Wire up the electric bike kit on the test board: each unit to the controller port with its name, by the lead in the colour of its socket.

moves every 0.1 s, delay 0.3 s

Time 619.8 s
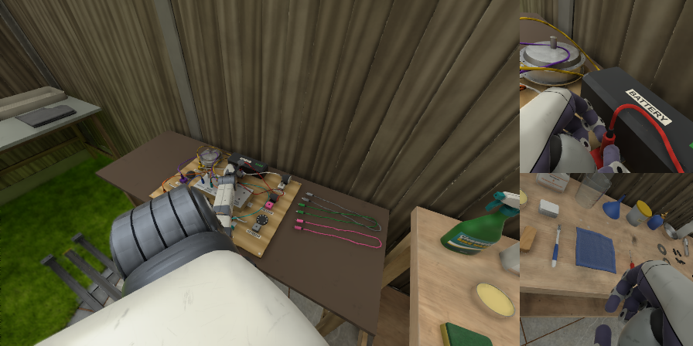C544 R636589173500600500585500552006t518532606i518562608m507544574r490540566l478539559e563573106 L479680440551567554567508426000t523463607i518442608m507455563r490457555l478458550e472631316 E558543

hold
hold
hold
L500501500500501502500
L500501500500504503500
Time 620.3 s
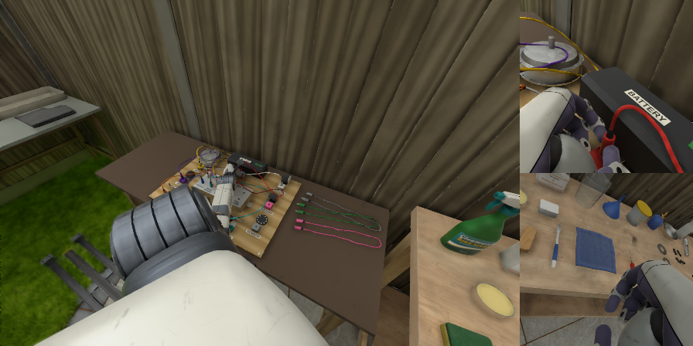C544 R636589173500600500585500552006t518532606i518562608m507544574r490540566l478539559e563573106 L479679440552567553566508425000t522463607i518442608m507455563r490457555l478458550e470631316 E558543

L500502499500506504500
L499503499500506505500
L499504499500506505500
L499505499499507505500
L499506499499510504500
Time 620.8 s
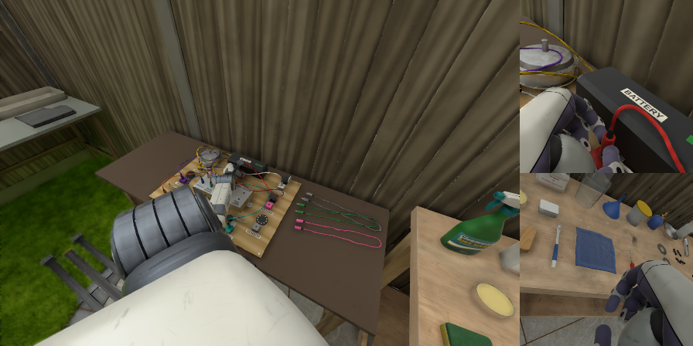C544 R636589173500600500585500552006t518532606i518562608m507544574r490540566l478539559e563573106 L479679440553569550561511421000t522463607i518442608m507455563r490457555l478458550e466630317 E558543

L499507499500512503500
L499507499500513501500
L499508499499513500500t497474478i507529474
L501508500498511500500
L497508499498508501500
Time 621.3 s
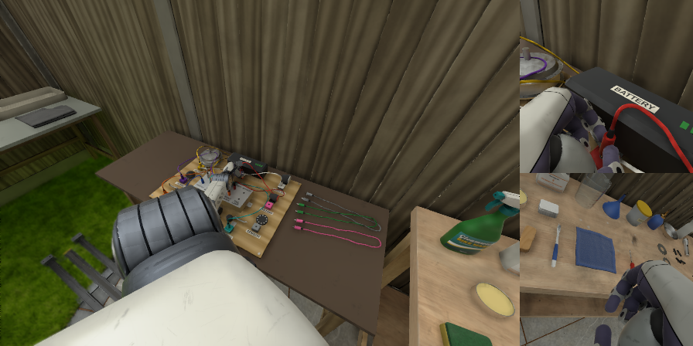C544 R636589173500600500585500552006t518532606i518562608m507544574r490540566l478539559e563573106 L479679440555572543547515413000t522463606i518441608m507455563r490457555l478458550e455626321 E558543

L495507498
L494507498
L495507498499501500500
hold
L496507498
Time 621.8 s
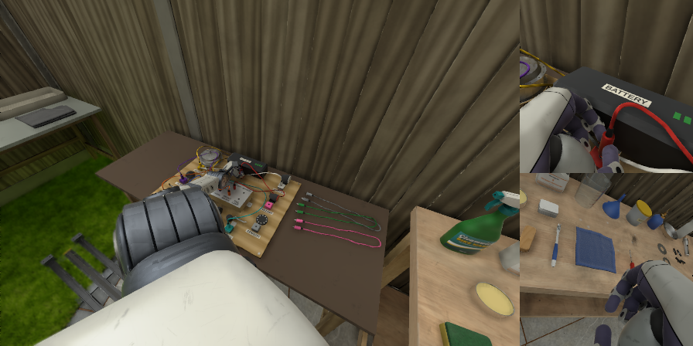C544 R636589173500600500585500552006t518532606i518562608m507544574r490540566l478539559e563573106 L479680441560572535535515408000t522463606i518441608m507455563r490457555l478458550e440610333 E558543

hold
hold
hold
L496505498498500501500
L496504498
L496504498498500500500
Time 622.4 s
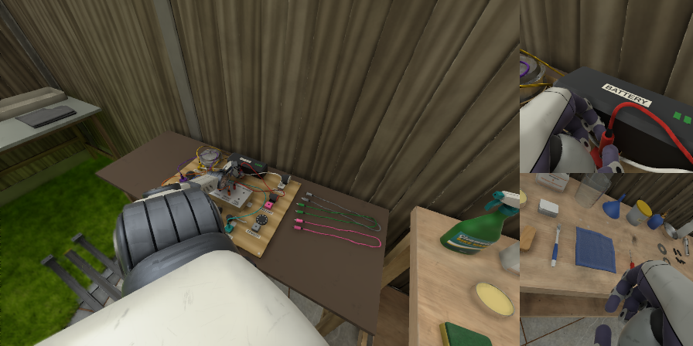C544 R636589173500600500585500552006t518532606i518562608m507544574r490540566l478539559e563573106 L479680441561572534534515407000t522463606i518441608m507455563r490457555l478458550e439608335 E558543

hold
hold
hold
L496504498498500500500t495478482i505527479
L496504499497500500500t494481486i505524484
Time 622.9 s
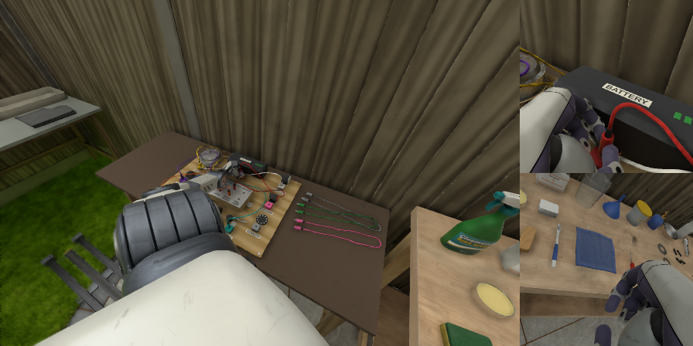C544 R636589173500600500585500552006t518532606i518562608m507544574r490540566l478539559e563573106 L479680440561572533534513407000t522463606i518441608m507455563r490457555l478458550e438608334 E558543

L495504499495499499500t493483488i504522486
L496504499495498499500t494484489i503520487
L496504499495498499500t495484489i503518487
L496505500t497484490i503517489
L496504501498500500500t500486491i502516489
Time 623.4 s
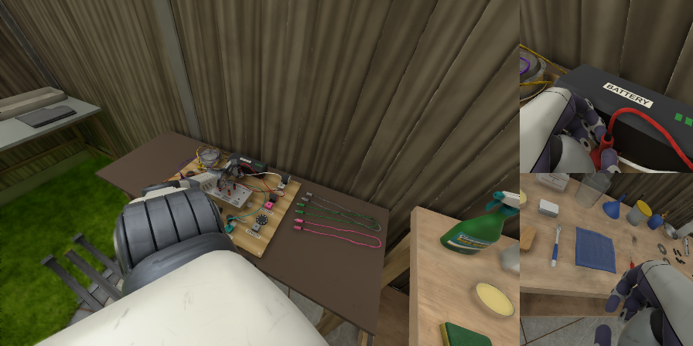C544 R636589173500600500585500552006t518532606i518562608m507544574r490540566l478539559e563573106 L479680440562572531535509407001t518465607i519443608m507455563r490457555l478458550e438606336 E558543

Li502515490
Lt501486492
hold
Li502514491
hold
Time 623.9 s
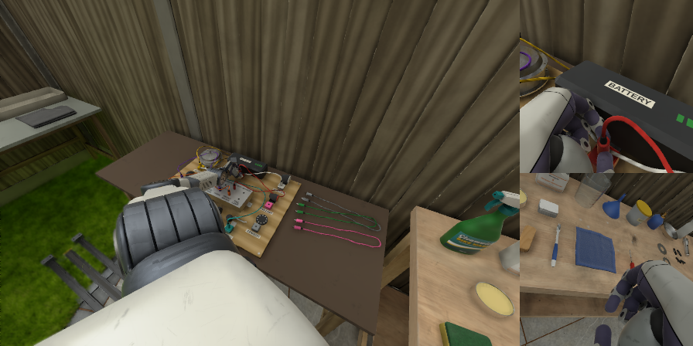C544 R636589173500600500585500552006t518532606i518562608m507544574r490540566l478539559e563573106 L479680440562573529537506407001t514466606i520444608m507455563r490457555l478458550e438605337 E558543

hold
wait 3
L497504499t502488494i503513492
L497502498t502489495i502511493
Lt502490495
Li502510493
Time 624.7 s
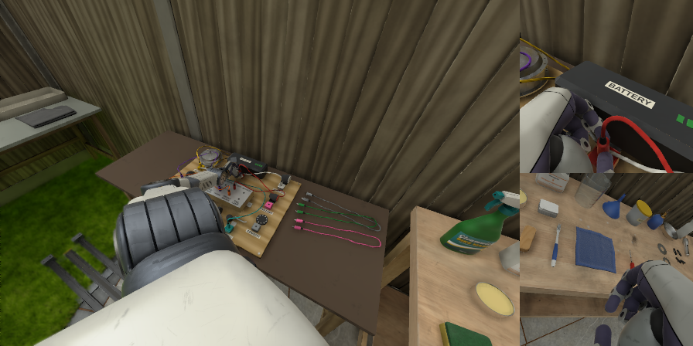C544 R636589173500600500585500552006t518532606i518562608m507544574r490540566l478539559e563573106 L479680440562573529537506407002t514466606i519443608m507455563r490457555l478458550e438605337 E558543

Lt502491495i502510494
Li502509494
hold
Lt502492496
Li502509495
Lt501493497i501507496
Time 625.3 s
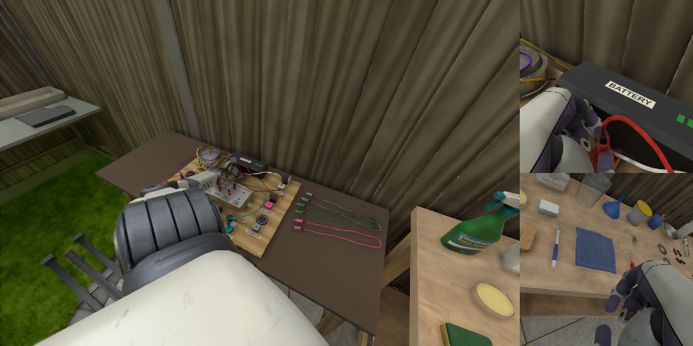C544 R636589173500600500585500552006t518532606i518562608m507544574r490540566l478539559e563573106 L479680440562573529536506407002t515466607i519443609m507455563r490457555l478458550e438606335 E558543

L499501499t502494497i501506496
Lt501495498i500505497
Lt502496498m500500501r500501501l501500501
Lr500501502
Lm500500502l501501502
Li501505497m500501502r500501502
Li501504498m500501502l500501502
Lm500500502r500500501
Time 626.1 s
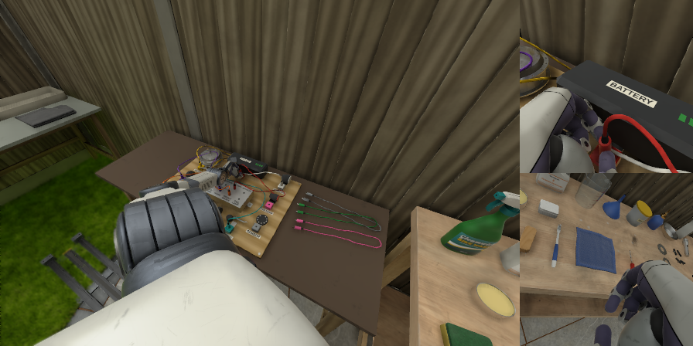C544 R636589173500600500585500552006t518532606i518562608m507544574r490540566l478539559e563573106 L479680440562573529537506407002t516466607i518443609m507455564r490458557l479459552e438606335 E558543

Lt501497499m500500502r500500501
hold
Lr500500501
L499500499l500500501
Lm500500501
hold
L498500499
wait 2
L500501500
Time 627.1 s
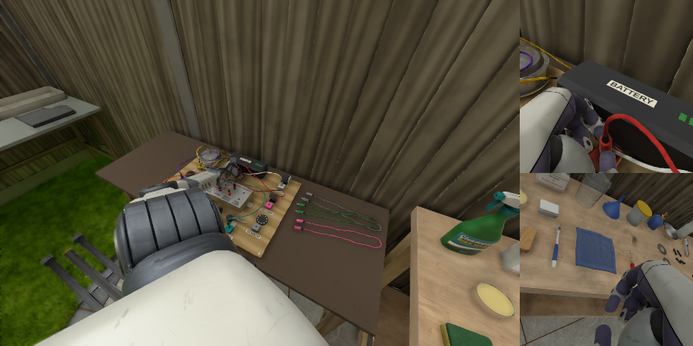C544 R636589173500600500585500552006t518532606i518562608m507544574r490540566l478539559e563573105 L479680439562573529536506407002t517466607i519442609m507456568r490458560l478460555e437606335 E558543

L501501500
L502500500
L502500500
hold
hold
hold
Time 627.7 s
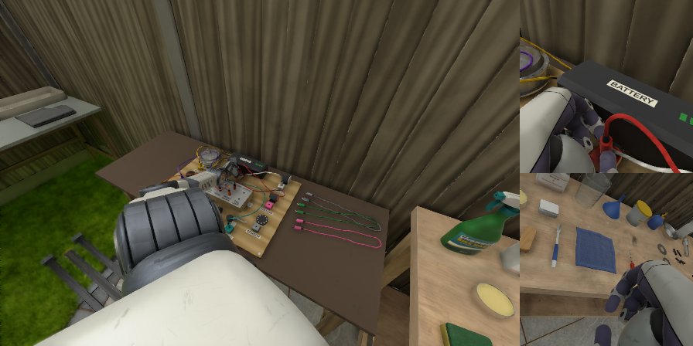C544 R636589173500600500585500552006t518532606i518562608m507544574r490540566l478539559e563573106 L479680440562573529537506407002t517466607i519443608m507456568r490458560l478460555e438606335 E558543

L501501500499500501500t502489495i502510495r500501501
Lt503480488i504519487r500501500l501500500
L501500500499500502500t505471479i506526478m500500498r500500499l501500499
L501500501499500503500t505471478i506527477m500500497r500499497l500499498
L501501500499499503500m500500497
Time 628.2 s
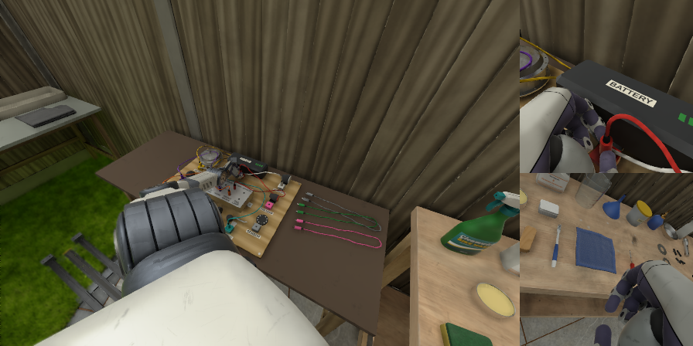C544 R636589173500600500585500552006t518532606i518562608m507544574r490540566l478539559e563573106 L479680440561574528537505407002t517466606i519443608m507456568r490458560l478460555e438607335 E558543

L500501500499498503500t505473481i506526479m500500497r500499498l500499498
L500502500499496502500t506471478i507528476m500499498r499499498
L500503500500495501500
L500505500501493500500m500499499l500500499
L500506500501491500500
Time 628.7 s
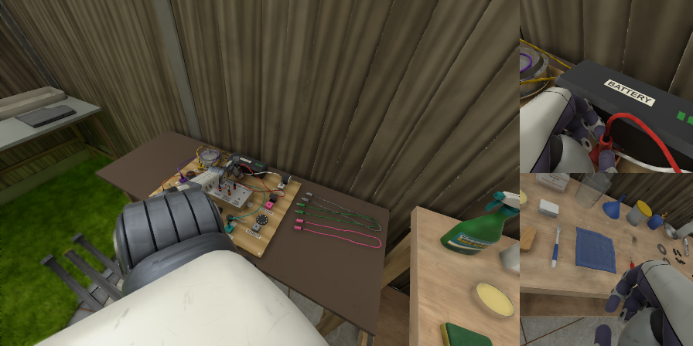C544 R636589173500600500585500552006t518532606i518562608m507544574r490540566l478539559e563573106 L479680440558577528537505407001t516465607i518442609m507456564r490458558l478459552e440611332 E558543

L500507500500490500500
L500507500500489501500
L501507501500490501500
L500507500500490500500
L500507500500493500500
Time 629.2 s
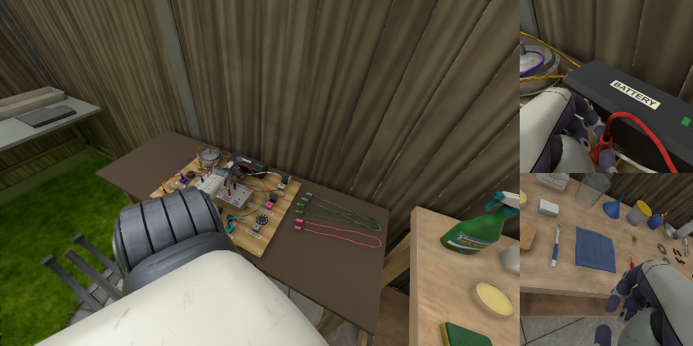C544 R636589173500600500585500552006t518532606i518562608m507544574r490540566l478539559e563573106 L479680440554577535548507413002t517465606i519442609m507455563r490457556l478458551e449621325 E558543

hold
hold
hold
L500508501499501500500
L500509501499502500500
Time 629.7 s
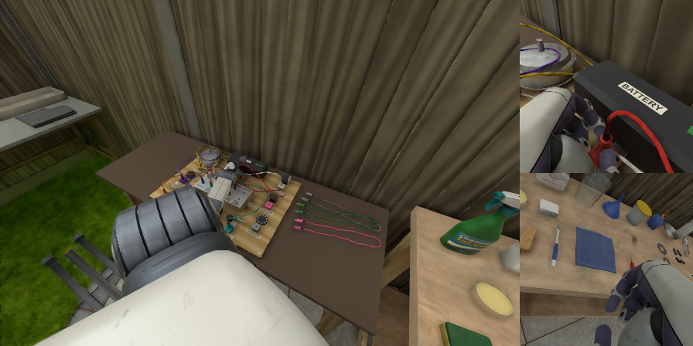C544 R636589173500600500585500552006t518532606i518562608m507544574r490540566l478539559e563573106 L479680440548577543559508420002t517465607i519442609m507455563r490457556l478458551e458627321 E558543

L500509501499506500500
L500510501500509500500
L500510501500510500500
L500510500500510501500
L500509500500510501500
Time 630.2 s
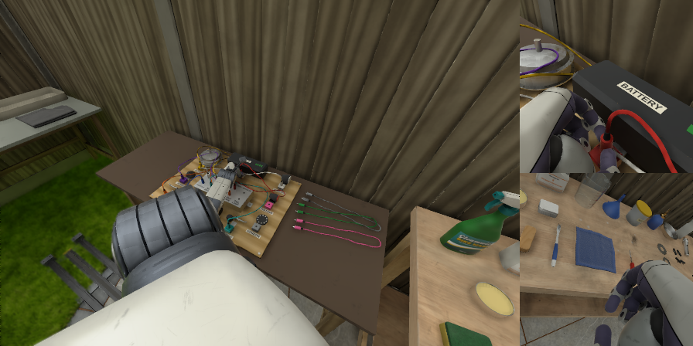C544 R636589173500600500585500552006t518532606i518562608m507544574r490540566l478539559e563573107 L479680441549577541556508418002t518465607i519442609m507455563r490457556l478458551e456626322 E558543

L500509500499510501500
L499509500
L499509500499503500500
hold
L500508499
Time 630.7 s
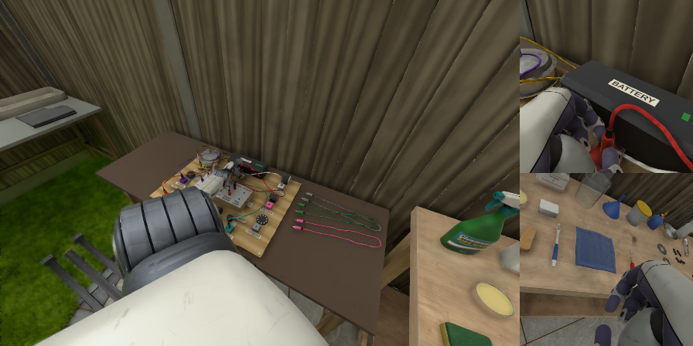C544 R636589173500600500585500552006t518532606i518562608m507544574r490540566l478539559e563573106 L479681441555577534542510410002t521465606i518442608m507455563r490457556l478458551e445617329 E558543

hold
hold
L500509499500500499500
L500509498501499497500
L500510498501498497500
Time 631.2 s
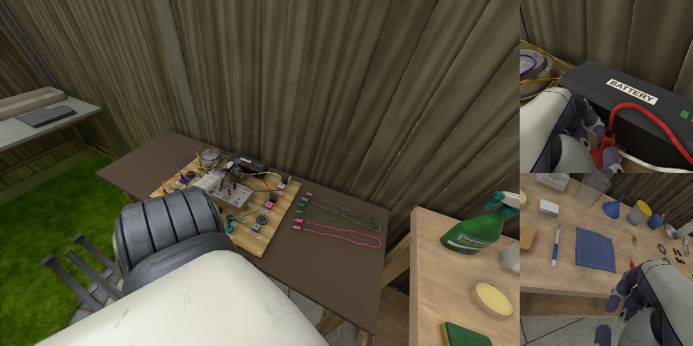C544 R636589173500600500585500552006t518532606i518562608m507544574r490540566l478539559e563573106 L479681441556576532539510409001t522465607i518442608m507455563r490457556l478458551e443614330 E558543

L500510498501497498500
L502511499501495499500t499472477i507528478
L502511499500493500500
L502511498499492500500
L501512498499493501500
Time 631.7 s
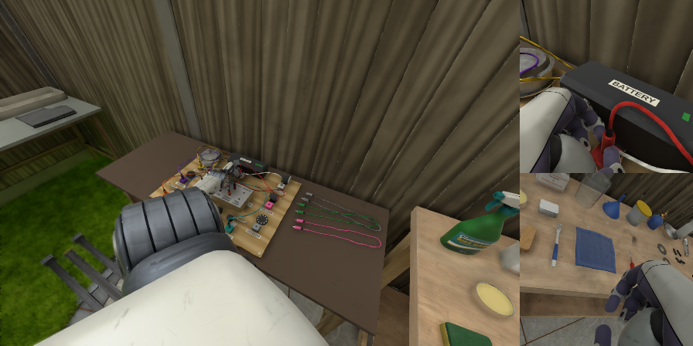C544 R636589173500600500585500552006t518532606i518562608m507544574r490540566l478539559e563573106 L479681441558574535542511410001t522464607i518442607m507455563r490457556l478458551e444616329 E558543

L500512498499495500500
hold
L500511498498499500500
hold
hold
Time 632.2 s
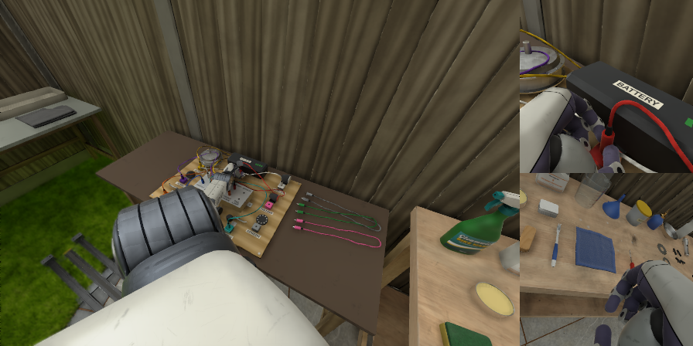C544 R636589173500600500585500552006t518532606i518562608m507544574r490540566l478539559e563573106 L479681441554573542551512415000t522463606i518442607m507455563r490457556l478458551e453624323 E558543

hold
L499508498t498474479
L499506499
L499504499
L500502499
hold
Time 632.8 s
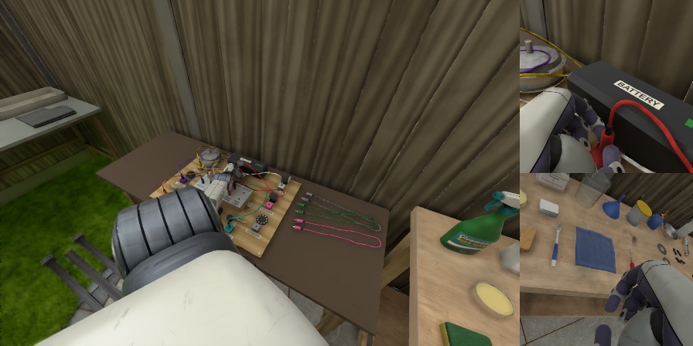C544 R636589173500600500585500552006t518532606i518562608m507544574r490540566l478539559e563573106 L479681441553573542552511415000t522463606i518442607m507455563r490457556l478458551e454625323 E558543

L500502499499500499500
Lt497474478i506529477
hold
hold
L499501500499500500500t496477481i505526480r500499499
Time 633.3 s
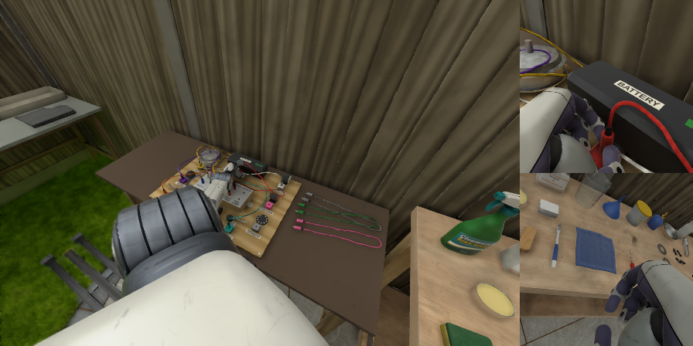C544 R636589173500600500585500552006t518532606i518562608m507544574r490540566l478539559e563573106 L479681440553574542552510415000t522463606i518442608m507455563r490457556l478458551e454625321 E558543

L499501500498500499500t495480485i504523484m500500499
L498501500497500499500t495484488i504520487l500499499
L498501500497500499500t495488492i503516491
Lt497490494i502513492
L497502500t498491495i503512493
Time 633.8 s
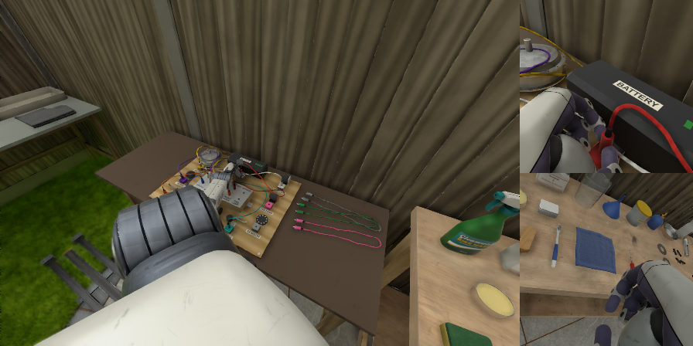C544 R636589173500600500585500552006t518532606i518562608m507544574r490540566l478539559e563573106 L479681440554573541552509415001t519464606i519442608m507455562r490457556l478458551e454625322 E558543

Lt499491496i501510494m500500501l501501501
Lt500492496i497507496
Lt501492496i497506496
Lt502492496i500508495
Lt503493497i502509495
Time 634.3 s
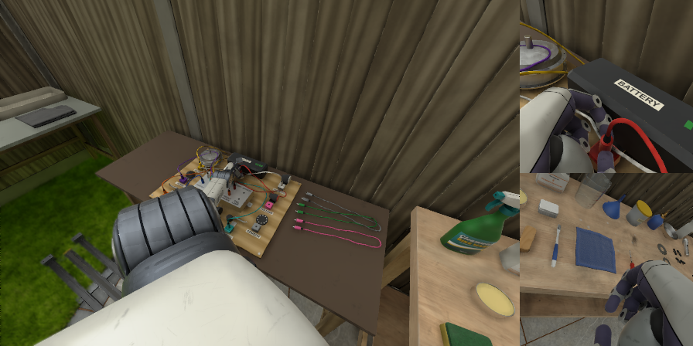C544 R636589173500600500585500552006t518532606i518562608m507544574r490540566l478539559e563573106 L479681440555574539552506415001t515465606i523444608m507455562r490456555l478458550e453624322 E558543

L498503501499500499500
L498502500t502494497i501507496
L499501500t502495497i501506496
L500500500t502495498i501505497r500501501
L500499500t502496498m500501501
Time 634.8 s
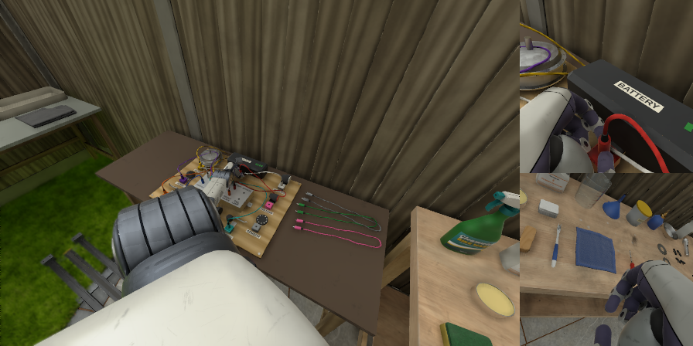C544 R636589173500600500585500552006t518532606i518562608m507544574r490540566l478539559e563573106 L479680440555574539552506415002t515466606i519443609m507455563r490456555l478458551e453624323 E558543

L500497500499500500500t502497499i501504498m500501502r500501502l501501502
L500497500i500504498m500501503r500501502
L500497500499501499500m500500503r500501503l501501502
Lm500500503l500500502
hold
